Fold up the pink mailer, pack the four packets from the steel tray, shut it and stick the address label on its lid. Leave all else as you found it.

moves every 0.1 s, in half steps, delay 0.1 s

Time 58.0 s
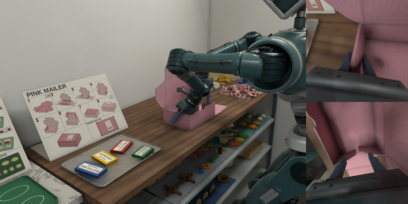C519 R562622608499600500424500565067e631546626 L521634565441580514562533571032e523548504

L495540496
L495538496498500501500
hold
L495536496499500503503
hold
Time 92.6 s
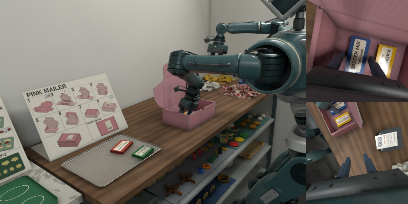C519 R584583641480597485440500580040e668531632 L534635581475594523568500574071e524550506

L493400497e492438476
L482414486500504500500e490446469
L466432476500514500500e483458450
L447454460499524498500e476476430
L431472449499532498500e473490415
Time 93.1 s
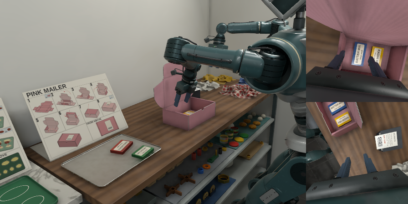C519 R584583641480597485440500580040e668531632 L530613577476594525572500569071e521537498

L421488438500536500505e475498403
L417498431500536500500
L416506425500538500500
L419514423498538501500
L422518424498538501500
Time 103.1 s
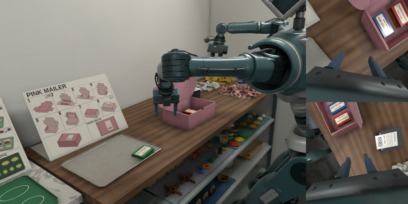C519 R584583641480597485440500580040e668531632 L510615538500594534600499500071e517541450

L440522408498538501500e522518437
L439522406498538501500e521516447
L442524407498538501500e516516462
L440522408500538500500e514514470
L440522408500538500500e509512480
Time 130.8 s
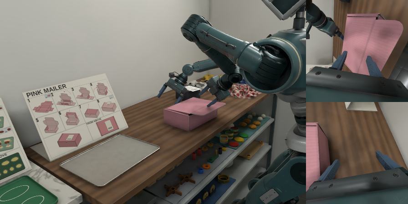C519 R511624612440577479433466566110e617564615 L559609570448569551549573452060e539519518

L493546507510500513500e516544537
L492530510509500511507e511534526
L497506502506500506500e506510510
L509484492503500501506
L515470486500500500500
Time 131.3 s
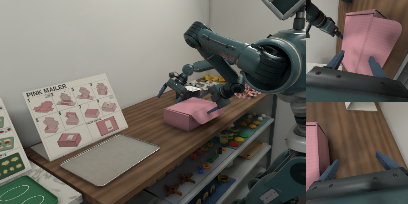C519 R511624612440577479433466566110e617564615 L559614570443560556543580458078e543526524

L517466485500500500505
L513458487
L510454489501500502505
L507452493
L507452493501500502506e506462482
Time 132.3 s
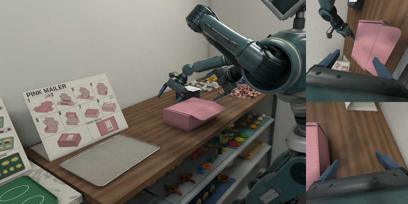C519 R511624612440577479433466566110e617564615 L563592566441557557541582460100e544510517

L500490500
hold
hold
L504526495499500498500
L510550489497500495500
L514564484496500493500
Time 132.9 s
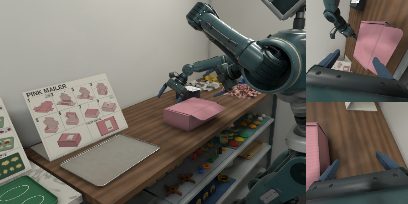C519 R511624612440577479433466566110e617564615 L564591565441557558540582460100e544509516

L514562484495500496500e508540535
L508562490495500496500e508540532
L503560498494500494500e503540524
L501562497494500494500e498542520
L498560501494500494500e498542515
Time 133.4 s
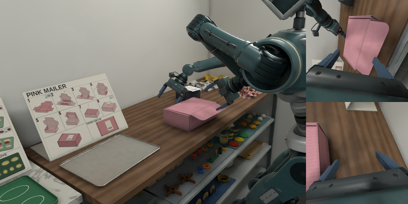C519 R511624612440577479433466566110e617564615 L566607563444562555544579457100e545520524

L484554517
L467542530e477536493
L467498527502500503500e471516480
L480454517506500506500e480482475
L490436511506500506500
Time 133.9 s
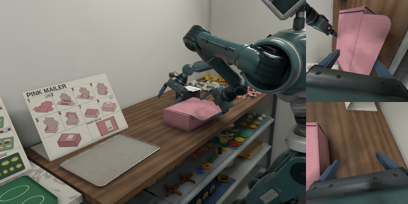C519 R511624612440577479433466566110e617564615 L561618567445564554546577455100e541529524

L491444508505500504500
L491452508
L491454508504500502500
L489456512503500505500
L484458517503500505500
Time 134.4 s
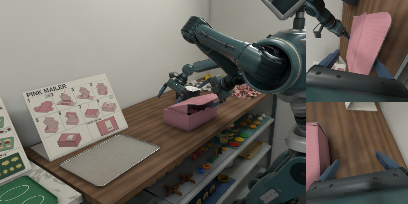C519 R511624612440577479433466566110e617564615 L559604569443560556543580458100e539520518

L481462519503500505500
L479462520505500504500e500472481
L478464521505500504500
L476464522505500504500
L476466522505500504500
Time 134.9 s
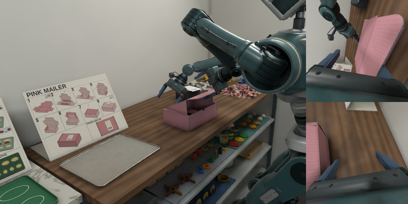C519 R511624612440577479433466566110e617564615 L554594574440555558539583461100e539513514

L474466523506500506500
L469462529506500506500
L465458534506498506500
L474470523
L491488508502500503500
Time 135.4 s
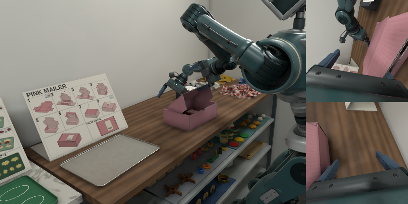C519 R511624612440577479433466566110e617564615 L547584581438550561536587465100e538509509

hold
hold
L492514510492500491500e498500497
L484528517485500483500e492506495
L492544510e493518507
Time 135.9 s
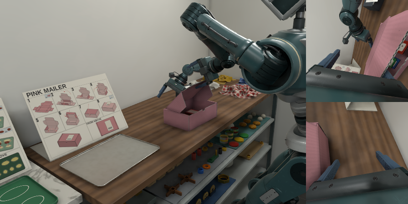C519 R511624612440577479433466566110e617564615 L545584583438551560536586465100e538509508

L504556495499500498500
L507562493508500509500
L498562501514500515500
L482558516520500521500
L467550530523500526500e500578542
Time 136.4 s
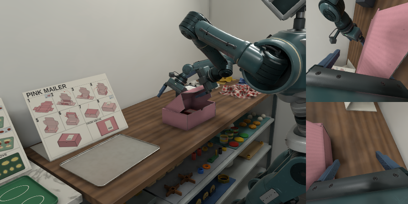C519 R511623612440577480433465566110e617564615 L545597583439551560537586464100e537518515

L453532541527498528500e504572537
L454514540526498526500
L484494512513500513500
L521484480497500499500
L536472463491500494500
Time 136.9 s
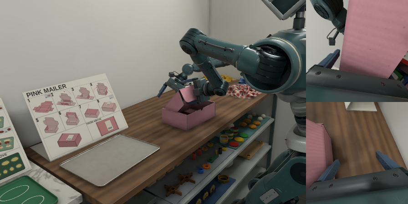C519 R511623612440577479433466566110e617564615 L538604591431528567520596481100e538532522

L535464466494500494500
L533460470e505462490
L532460468498500497500
L537464465498500497500
L541468460496500498500
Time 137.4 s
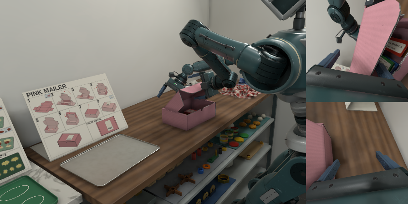C519 R511624612440577479433466566110e617564615 L547595582433534566524594476100e538523519

L545470458496500498500
L545470458e513478502
L543472459499500498500e514480503
L542474462499500498500e512484504
L526482474e508492502
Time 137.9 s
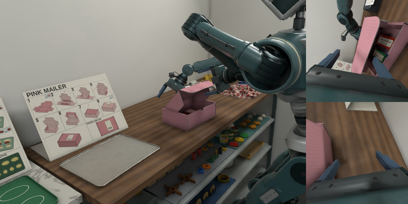C519 R511624612440577479433466566110e617564615 L558587571434537565526593474100e540517518

hold
hold
hold
hold
L489470509502502503485
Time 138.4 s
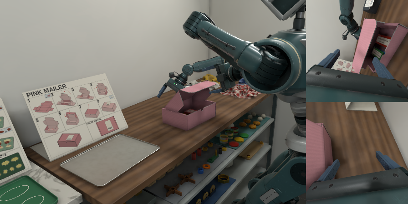C519 R511624612440577479433466566110e617564615 L561585568434537565526593474100e541516518

L475444520507502507470
L465456531512502511500
L464492537513502513500
L475526528511500510500e506522525
L489544512506500506500e508532532
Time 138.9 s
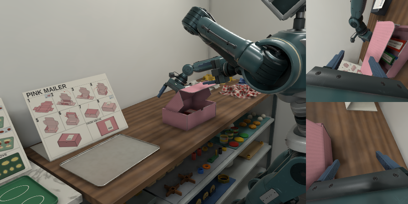C519 R511624612440577479433466566110e617564615 L555578573432528568519596480070e540513514

L495548503e506536529
L494546506e502532522
L487540510495500496500
L483534515493500493500
L486520511494500494500
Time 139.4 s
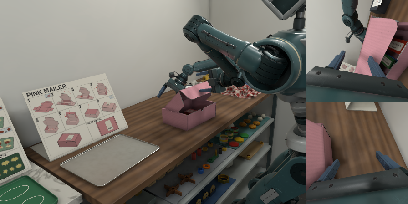C519 R511624612440577479433466566110e617564615 L552588576432526569518597482069e541520520

L494508506
hold
hold
L490508511493500493500
L481518519487500487500
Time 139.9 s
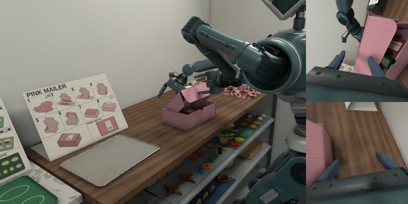C519 R511624612440577479433466566110e617564615 L551591577433530568521595478069e540521519

L476524522485500483500
L479526520482500483496
L486524511482500483500
L494520506482500483492e492490484
L497516502480500479500
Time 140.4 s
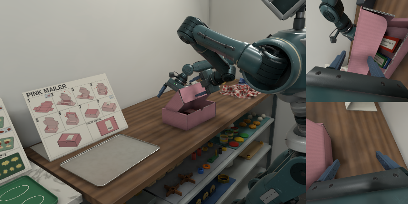C519 R511624612440577479433466566110e617564615 L547597581439550562535587464061e535521514

L497514502475500475490
L497514502474500474500
L500516500474500474487
L504516495479500478500
L509520492485500483500
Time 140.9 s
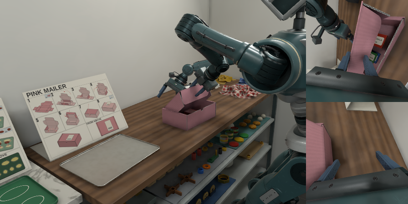C519 R511624612440577479433466566110e617564615 L547601581452574548552568448037e533518509

L511526491493500493500e503504508
L511532491501500502500e503512517
L509534492508500509500
L507538493512500511500
L507538493512500511500
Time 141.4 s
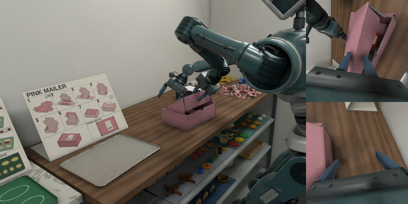C519 R511624612440577479433466566110e617564615 L550608578453575547552567447037e533520511

L507534493510500508500
L504524495
hold
hold
hold
L502504496488500489508
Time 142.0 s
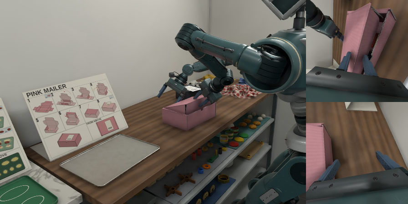C519 R511624612440577479433466566110e617564615 L551613577450570551549572451037e533526515

L506508491477500479513
L510512489471500473500
L511514491471500473500e497486488
L509518492473500472500
L509520492472500470500
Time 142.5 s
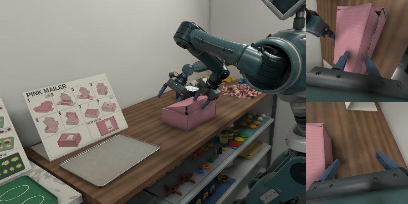C519 R511624612440577479433466566110e617564615 L553616575462585537559553440050e532524512

L506522494472500470500
L504520495473500472500
L502522496477500479500
L501522497483500484500
L501516497492500491500
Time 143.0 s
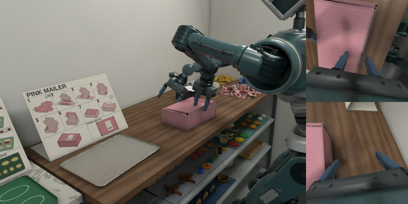C519 R511624612440577479433466566110e617564615 L554620574484597516569523431050e529528510

hold
L500502500
hold
R504496502 L498498501500500500485
R516474511500502500500 L489476502500494500500e500482493
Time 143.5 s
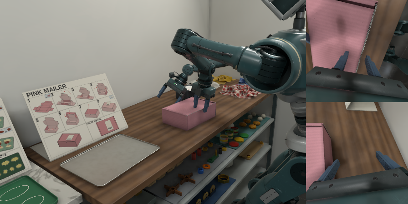C519 R511624612440577479433466566110e617564615 L555622574488598513569517430050e529530510

R533448522500502500460 L479450504501490497460e498470482
R544434529501502502460e554452544 L463440502501486497460
R549440533504502502460e557452542 L447448495498484497500
R554458542515508505460 L428460486496482493500
R566478549526514507460 L413470481494480490500
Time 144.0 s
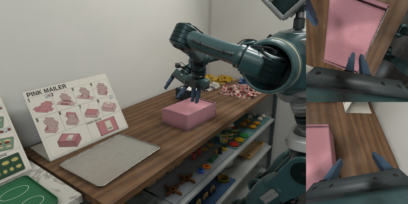C519 R521611618438577483435463567085e627555623 L546611573489599511577515438009e527525505

R572486552531516512462 L404478475491480489500
R574490551532516513500 L401482474491480489500
R575496548533516512500 L399482473492480491500e485510472
R575500545533516512500 L403482476492480491500e490508480
R577502541533516512500 L427486482493486493500
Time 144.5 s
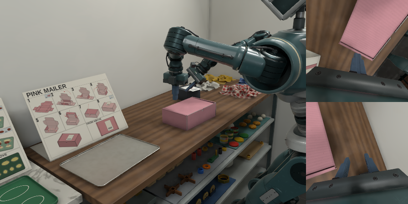C519 R539608631430570514450438561043e647545632 L521605567497600503588504452000e522528495

R579508536532516513500 L458492489495492496500
R578512531535518514500 L481496496
R580516530535518514500
R581516528535516514500
R581518528535516514500
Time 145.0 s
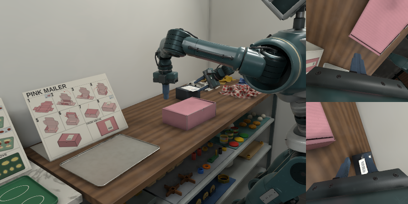C519 R560611640427553544467417546043e667555634 L512603565500600500590500457000e521529493

R572518528535516514500e546532490
R558520530531516512500e528526492
R526524531521510508500e504522495
R496530531
R484528524
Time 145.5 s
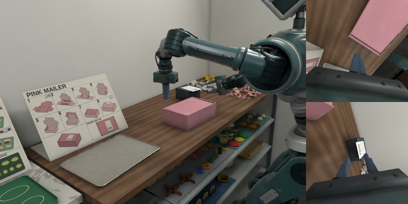C519 R574616647429533563480406527043e677563632 L512603565500600500590500457000e521529493

R486518516
R493508507
R497502502
hold
hold
R488504515
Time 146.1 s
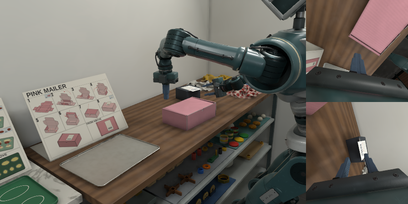C519 R571619650429533563480406527043e674565632 L512603565500600500590500457000e521529493

R474508530500502500500
R468510536
R468506532
R471502530
R475500525
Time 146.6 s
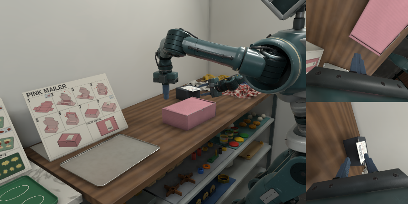C519 R566621657430533563480406527043e669566632 L512603565500600500590500457000e521529493

R485500514
R494500506
hold
R500500500500500500460
R499500498500500500460
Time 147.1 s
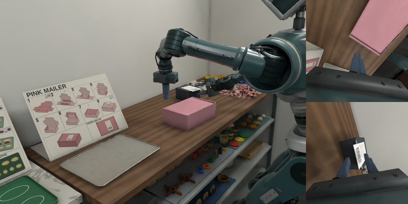C519 R562621660430533563480406527043e666567632 L512603565500600500590500457000e521529493

R499500498500500500460
hold
hold
hold
hold
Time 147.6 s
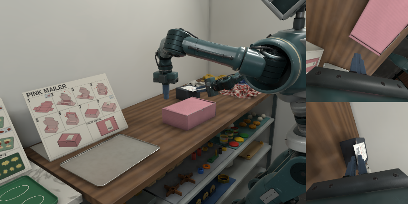C519 R562621660430533563480406527004e666567632 L512603565500600500590500457000e521529493

hold
hold
hold
R505494497e502486503
R509476492
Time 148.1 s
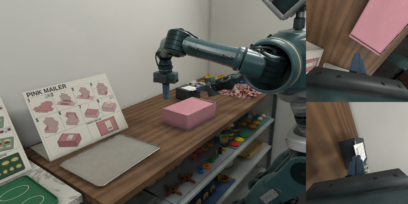C519 R562620660430532564481405526001e666567632 L512603565500600500590500457000e521529493

R524464478
R535450466
R532448457
R523454446
R508466429500498500500
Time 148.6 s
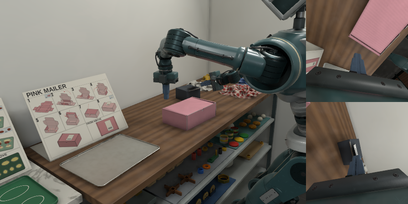C519 R568609652430533563480406527000e673561632 L512603565500600500590500457000e521529493

R494474414500494500500e485496502
R479484402500492500500e464504503
R472488395500490500500e449512501
R470492394500492500500e438520499
R471492393500492500500e431520496
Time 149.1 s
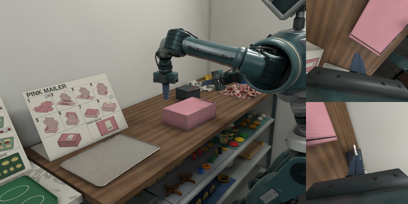C519 R565604628426533559478406526000e668561633 L512603565500600500590500457000e521529493

R471494393500492500500e424522491
R470498391500492500500e415524485
R471502393500492500500
R471506393500494500500
R472508395500494500500
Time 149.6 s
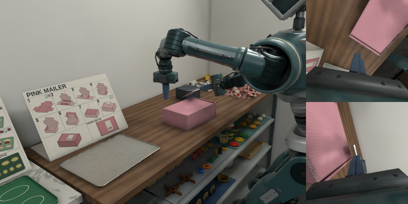C519 R558603601422533554476406525000e648567630 L512603565500600500590500457000e521529493

R474512401e416536456
R481528432500496500500e443530462
R493542462e472528475
R500546486e493526485
R505544492e501524490
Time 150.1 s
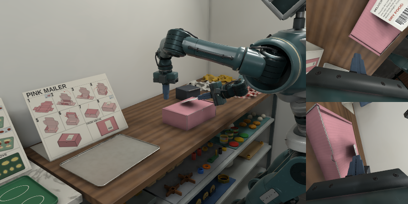C519 R553610582421533551476406524000e631577620 L512603565500600500590500457000e521529493

R506540494e504520491
R506536494e503516493
R503522498
hold
R502504499
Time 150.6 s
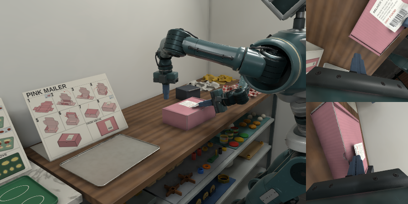C519 R554618581421533551476406523000e631581618 L512603565500600500590500457000e521529493

hold
L503502505500502500500
L522506531506512506500
L545510561510524513500
L559510576510530515500e525496555
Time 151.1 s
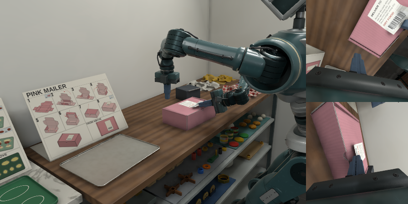C519 R554618581421533551476406523000e632582618 L515604569497600502588503452000e521529495

L562512581511532517500e531496561
L559514579512532516500e531500558
L559520576511530514500e533506557
L558530570508520509500
L556544559
